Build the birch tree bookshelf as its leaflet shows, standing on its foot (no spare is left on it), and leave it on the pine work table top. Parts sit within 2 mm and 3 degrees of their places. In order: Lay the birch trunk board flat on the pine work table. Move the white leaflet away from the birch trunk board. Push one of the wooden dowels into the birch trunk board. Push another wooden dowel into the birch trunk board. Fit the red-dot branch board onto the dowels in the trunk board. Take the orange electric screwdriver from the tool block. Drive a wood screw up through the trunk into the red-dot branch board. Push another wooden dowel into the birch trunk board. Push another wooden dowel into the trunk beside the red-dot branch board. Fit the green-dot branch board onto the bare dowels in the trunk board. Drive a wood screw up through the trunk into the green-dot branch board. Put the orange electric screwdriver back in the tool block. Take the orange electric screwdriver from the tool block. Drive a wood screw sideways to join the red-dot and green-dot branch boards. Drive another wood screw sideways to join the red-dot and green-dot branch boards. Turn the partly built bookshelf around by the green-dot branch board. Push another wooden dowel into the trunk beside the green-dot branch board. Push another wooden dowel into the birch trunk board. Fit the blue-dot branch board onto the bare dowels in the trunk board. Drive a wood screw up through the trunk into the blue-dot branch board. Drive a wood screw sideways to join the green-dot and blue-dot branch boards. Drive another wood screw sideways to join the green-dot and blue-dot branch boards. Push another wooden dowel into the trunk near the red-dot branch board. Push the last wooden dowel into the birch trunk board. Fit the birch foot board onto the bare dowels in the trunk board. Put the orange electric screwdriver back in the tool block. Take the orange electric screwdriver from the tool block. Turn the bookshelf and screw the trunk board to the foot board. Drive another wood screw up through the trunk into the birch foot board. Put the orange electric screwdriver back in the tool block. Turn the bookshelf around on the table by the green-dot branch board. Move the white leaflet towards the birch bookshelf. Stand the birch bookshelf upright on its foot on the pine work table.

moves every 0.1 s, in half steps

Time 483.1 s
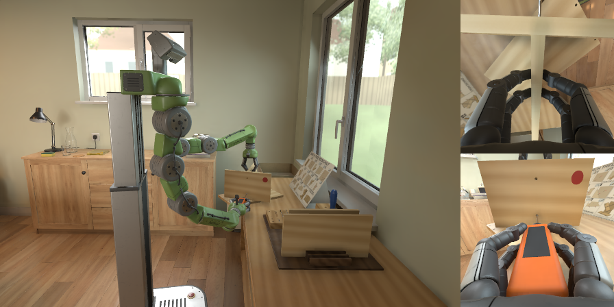C512 R520648606527500596596499473031t519477644i518524645m482526645r482476645e454607504 L535617660503600502404502527008t518511645i518488645m482487645r482511645e469568620

R512492530
R512492530
R512490530
R514490530
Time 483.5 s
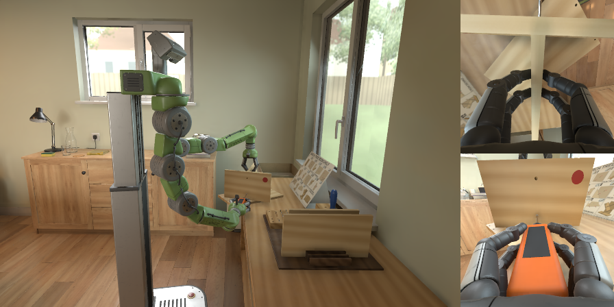C512 R520648607527500596596499473031t519477644i518524645m482526645r482476645e454607504 L535617660503600502404502527008t518511645i518488645m482487645r482511645e469568620

hold
R512490530
R512490530
R514490530
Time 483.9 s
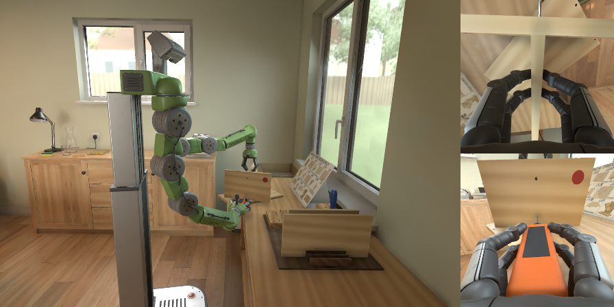C512 R520648607527500596596499473031t519477644i518524645m482526645r482476645e454607504 L535617660503600502404502527008t518511645i518488645m482487645r482511645e469568620

hold
R512490530
R512490532
hold
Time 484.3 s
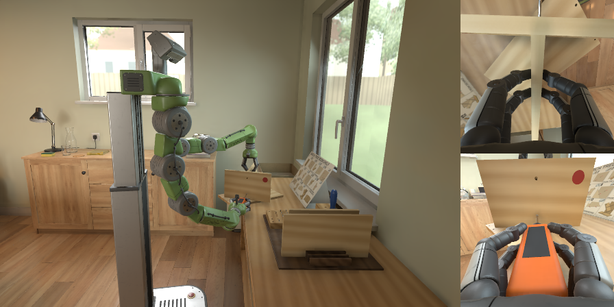C512 R520648607527500596596499473031t519477644i518524645m482526645r482476645e455607505 L535617660503600502404502527008t518511645i518488645m482487645r482511645e469568620

hold
R514490530
hold
R514490532
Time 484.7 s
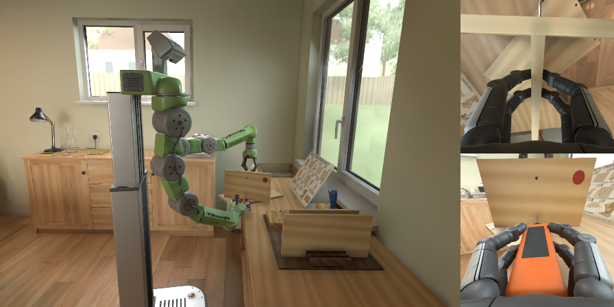C512 R520649608527500596596498473031t519476644i518524644m482526645r482476645e455607505 L535617660503600502404502527008t518511645i518488645m482487645r482511645e469568620

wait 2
R512490526
R510490522
R508492514
R506492506
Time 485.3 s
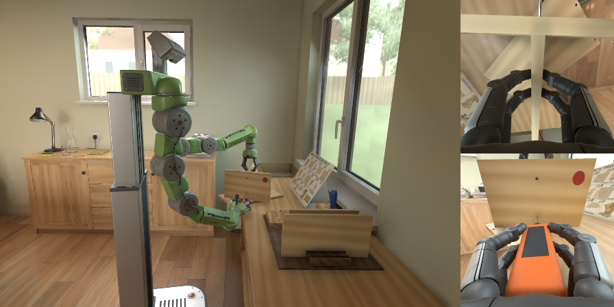C512 R520648607527500596596498473031t519476645i518524644m482526645r482476645e454607505 L535617660503600502404502527008t518511645i518488645m482487645r482511645e469568620

R502494494
R498496480
R498492466498500504500
R500480460494500504500
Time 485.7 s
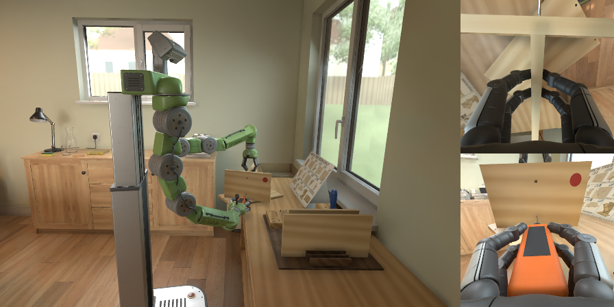C512 R519647604527501596596500473031t519477644i518524645m482526646r482475645e451607502 L535617660503600501404502527008t518511645i518488645m482487645r482511645e469568620

R512460460486500506500
R526442466476498506500
R538428470470498508500
R544424470466500510500
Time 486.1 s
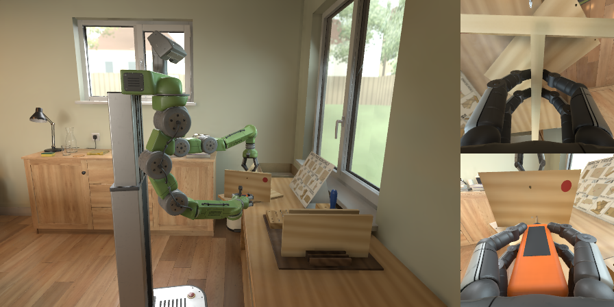C512 R523636596526517595597500474031t519477644i518524645m482526646r482475646e446602497 L535617660503600502404502527008t518511645i518488645m482487645r482511645e469568620

R548426470464500512500
R548434470464500512500
R546444468462500512500e532454516 Le494522494
R542452468462500510500
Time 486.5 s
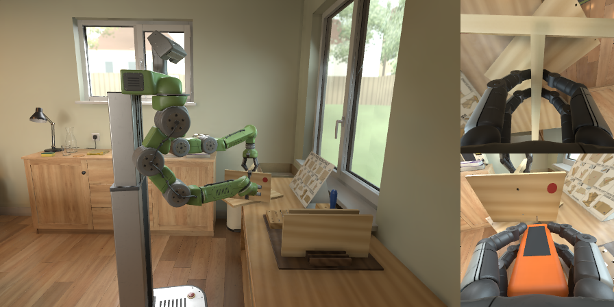C512 R532623589523543587597500474031t519477644i518524645m482526646r482475646e449594499 L535617660503600502404502527008t518511645i518488645m482487645r482511645e469568620

R542456466462500510500
R540462464462500512500
R540458464464500512500
R540460464462500512500
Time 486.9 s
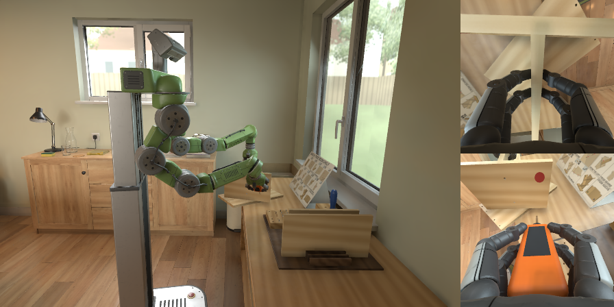C512 R540615581519566573596501474031t519477644i518524645m482526646r482475646e459586504 L535617660503600502404502527008t518511645i518488645m482487645r482511645e469568620

R540460464462500510500
R540460464462498510500
R540464462462498512500
R542466462462498512500
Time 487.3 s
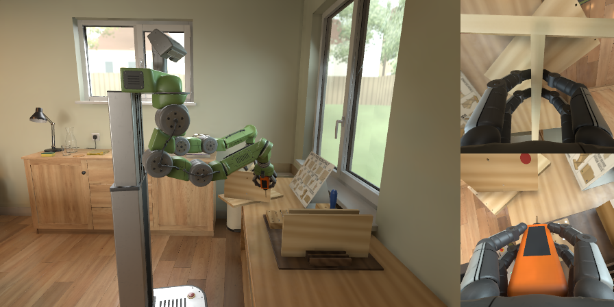C512 R548607572514584553596501473031t519477644i518524645m482526646r482475646e472576509 L535617660503600502404502527008t518511645i518488645m482487645r482511645e469568620

R542472464462498512500
R540478466464498512500
R542488466464498510500
R542498464462500510500
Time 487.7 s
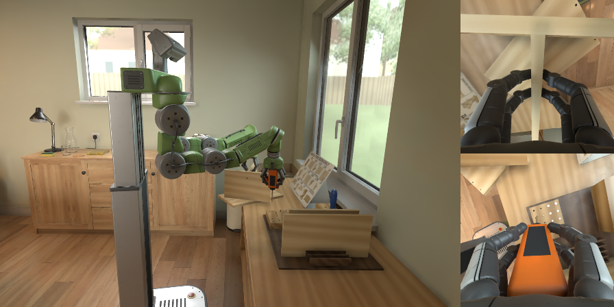C512 R556603563506595529597501474031t519477644i518524645m482526646r482475646e485565515 L535617660503600502404502527008t518511645i518488645m482487645r482511645e469568620

R542508466464500510500
R538516470466500510500
R532522476474500508500
R522526484482498504500
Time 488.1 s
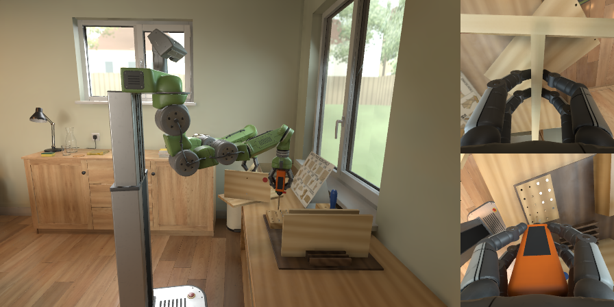C512 R564607556499600506596502473031t519477644i518524645m482526646r482475646e496558521 L535617660502600502404502527008t518511645i518488645m482487645r482511645e469568619

R512528490490498502500
R504526498494500500500
R502518500
R502512502
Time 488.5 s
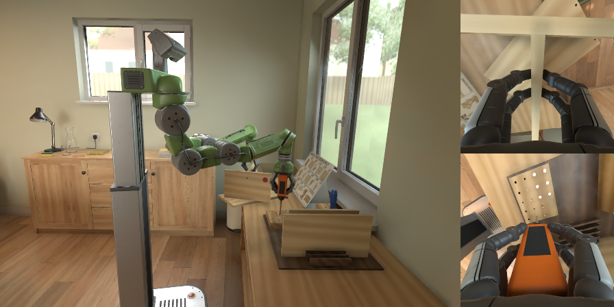C512 R565612555498600500596502474031t519477644i518524645m482526646r482475646e497559522 L535617660502600502404502527008t518511645i518488645m482487645r482511645e469568620

R502506500
hold
Rt499535482i500450468r500550468
R502500502
hold
R500500498
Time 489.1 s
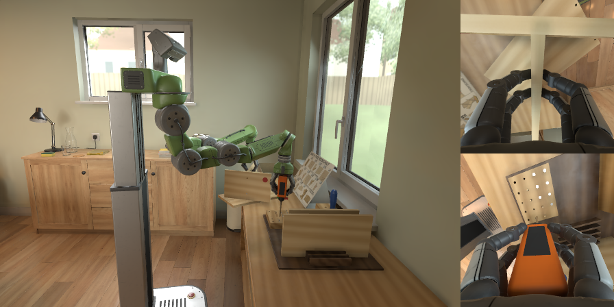C512 R565613555499600500596501474031t519477645i518524645m482526646r482475645e497560522 L535617660502600502404502527008t518511645i518488645m482487645r482511645e469568620

R498498494496500502500
R498498494
R498498496496500500500
hold
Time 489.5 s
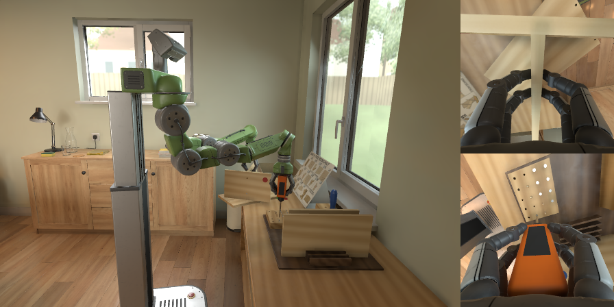C512 R564613553499600498596501474031t519477645i518524645m482526646r482475645e497560522 L535617660502600502404502527008t518511645i518488645m482487645r482511645e469568620

hold
R502500500
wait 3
R502498498
hold
hold
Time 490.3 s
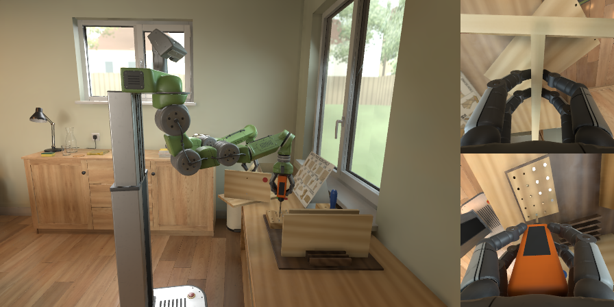C512 R564612553499600498596501474031t519477645i518524645m482526646r482475645e497560522 L535617660502600502404502527008t518511645i518488645m482487645r482511645e469568620

R500500500
hold
hold
R502502500
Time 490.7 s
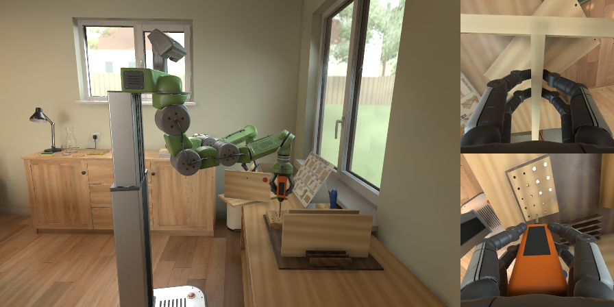C512 R564612553499600498596501474031t519477645i518524645m482526646r482475645e496560522 L535617660502600502404502527008t518511645i518488645m482487645r482511645e469568620

R502506500
R502510500
R502510500
R502510500
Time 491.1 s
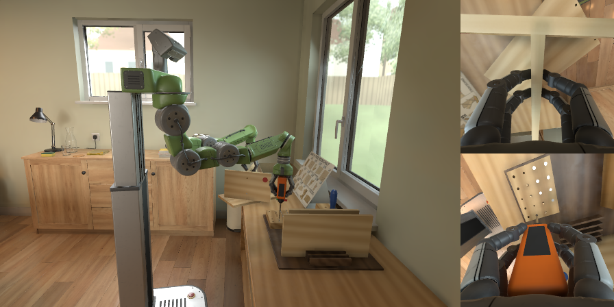C512 R564614553499600498596501474031t519477645i518524645m482526646r482475645e496561522 L535617660502600502404502527008t518511645i518488645m482487645r482511645e469568620

R502510500
R502510500
R502508502
R500510502
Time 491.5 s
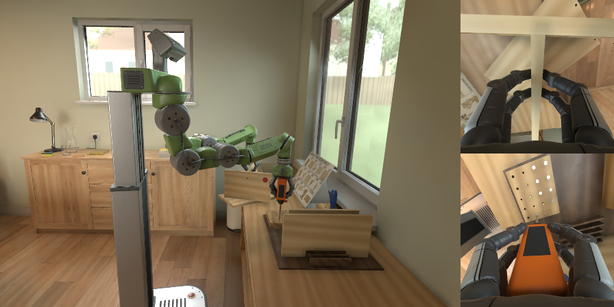C512 R564616553499600498596501474031t519477645i518524645m482526646r482475645e496561522 L535617660503600502404502527008t518511645i518488645m482487645r482511645e469568620

R500512500
hold
R502512500
R502512500
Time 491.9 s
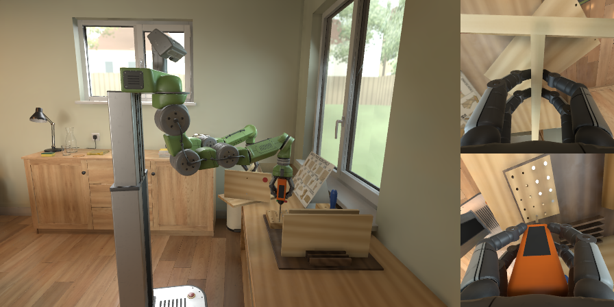C512 R564616553499600498596500474031t519477645i518524645m482526646r482475645e496562522 L535617660503600502404502527008t518511645i518488645m482487645r482511645e469568620

hold
hold
hold
hold
